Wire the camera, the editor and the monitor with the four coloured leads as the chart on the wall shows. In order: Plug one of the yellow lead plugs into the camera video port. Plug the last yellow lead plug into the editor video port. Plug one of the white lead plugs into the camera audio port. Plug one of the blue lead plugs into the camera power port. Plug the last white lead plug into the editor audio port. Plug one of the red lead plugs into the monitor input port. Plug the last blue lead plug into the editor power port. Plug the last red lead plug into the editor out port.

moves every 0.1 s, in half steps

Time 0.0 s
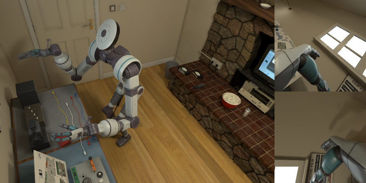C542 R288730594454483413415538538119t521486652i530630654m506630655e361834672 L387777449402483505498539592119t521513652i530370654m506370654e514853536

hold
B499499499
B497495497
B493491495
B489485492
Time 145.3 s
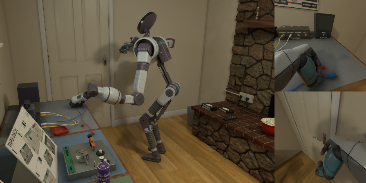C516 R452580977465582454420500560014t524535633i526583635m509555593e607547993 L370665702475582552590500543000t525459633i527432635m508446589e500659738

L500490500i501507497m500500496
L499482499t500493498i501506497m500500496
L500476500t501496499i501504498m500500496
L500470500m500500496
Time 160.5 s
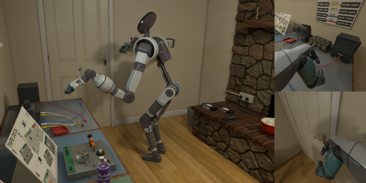C516 R452580976465582454420500560014t524535633i526583635m509555593e607547993 L356638707441578521534501594013t524466633i526418635m508446592e481662765

L571538490503540503500
L569536492504540504500
L565534493504542504500
L559532493506542503500
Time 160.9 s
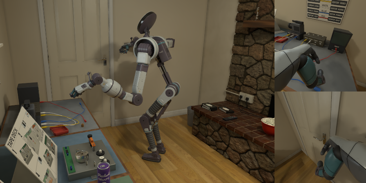C516 R452580976465582454420500560014t524535633i526583635m509555593e607547993 L370644706447576537558501581013t524466633i526418635m508446592e500664755

L552530492504540501500
L547526492504540501500
L539524494504540501500
L531520494506540503500
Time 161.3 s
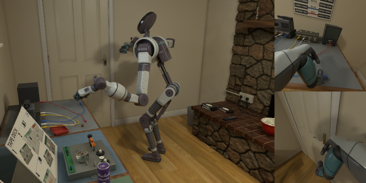C516 R452580976465582454420500560014t524535633i526583635m509555593e607547993 L380649706459575551578500563013t524466633i526418635m508446592e511662744

L523514494506536503500
L514510494504530501500
L507506496503522500500
L504504499503516500500
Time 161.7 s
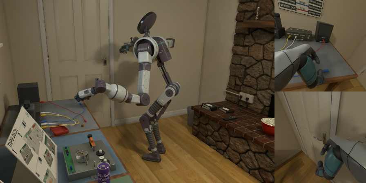C516 R452580976465582454420500560014t524535633i526583635m509555593e607547993 L384651705470573561589500545013t524466633i526418635m508446592e514659735

hold
L500500500500504500500
hold
hold
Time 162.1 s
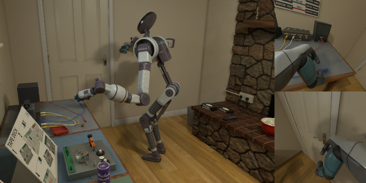C516 R452580976465582454420500560014t524535633i526583635m509555593e607547993 L384651705472573562591500541013t524466633i526418635m508446592e513658734

hold
L489512512
L479524524501498499500
L468536536
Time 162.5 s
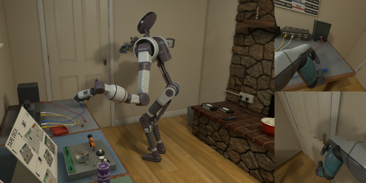C516 R452580976465582454420500560014t524535633i526583635m509555593e607547993 L383653707472573562591500541013t524466633i526418635m508446592e512659735

L465540539500496500500e485514536
L474542530e489514534
L483538520e496510527
L496530507e503506514
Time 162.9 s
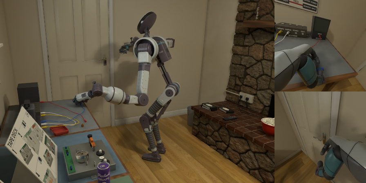C516 R452580977466582454420500560014t524535633i526583635m509555593e607547993 L377661713471573562590500543013t524466633i526418635m508446592e510661741

L499524504
L500522500
L500518500
L500512500
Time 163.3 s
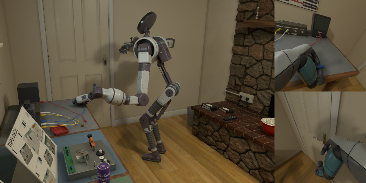C516 R452580976465582454420500560014t524535633i526583635m509555593e607547993 L377665714471573562590500543013t525466633i526418635m508446592e511662742

hold
Lt498501500m500500501
Li499500500
L500510500m500499501
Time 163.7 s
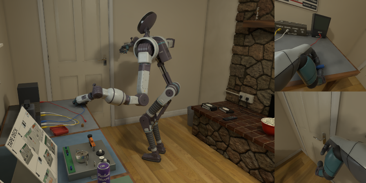C516 R453580977465582454420500560014t524535633i526583635m509555593e607547993 L377665714471573562590500543013t525466633i526418635m508446593e511662742

Lt497501501
L500506500
L500504500t498498501i500502501
Lt499496501i501504501
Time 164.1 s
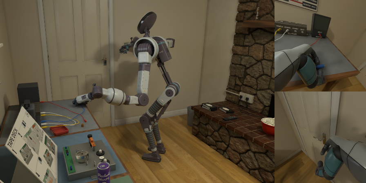C516 R452580977465582454420500560014t524535633i526583635m509555593e607547993 L377665714471573562590500543013t525466633i526418635m509445593e511662742

Lt499496500i500505500
Lt499496500i500505500
L499504499i501505500
Li501505500
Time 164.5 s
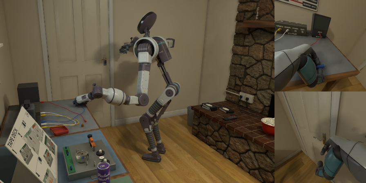C516 R452580977465582454420500560014t524535633i526583635m509555593e607547993 L377665714471573562590500543007t525462633i526424636m509445593e511662742

Lt499498500i501505500
Lt499497500i500505500
Lt499496500i500505500
Lt499496500i501505500
